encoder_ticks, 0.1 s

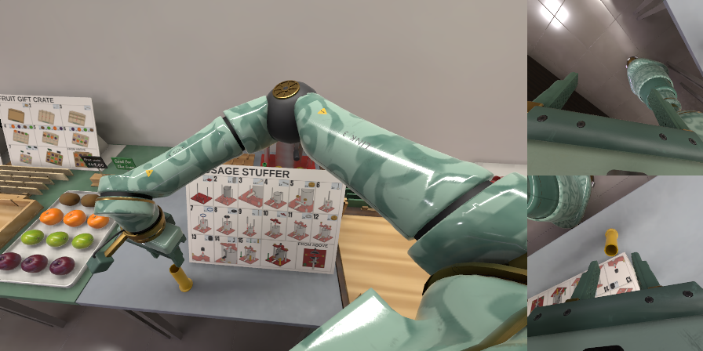R joints 97 3 -110 89 -112 82 -68, 416 39 161, 2 0 -100, 76 65 2, 50. L joints 137 96 -112 124 152 -139 84, 301 443 342, 1 0 -100, 0 -100 0, 110. Torso joints 404. Base. Camera 116 -40 626, 63 -36 -69, -49 -87 0
3148,2080,792,3062,774,2983,1269,50,3607,3138,770,3457,3775,462,3000,110,404,0,0,2048

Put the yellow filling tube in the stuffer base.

3140,2081,787,3064,767,2976,1276,50,3607,3138,770,3457,3775,462,3000,110,404,0,0,2048
